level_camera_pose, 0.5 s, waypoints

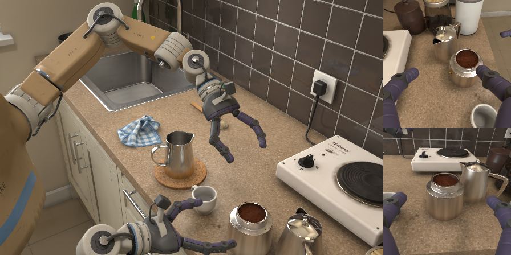R 46 582 562, 86 21 46, 47 0 -88, 111, tips 0 -64 146, 0 64 147. L 127 510 717, 48 56 -68, -83 3 -56, 79, tips 0 48 146, 0 -47 147. Camera 699, 0 53 85, 100 -1 0
R512646390586521546547500412111t500500500i500500500 L532628429548556432417503444079t500500500i500500500

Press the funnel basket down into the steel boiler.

done
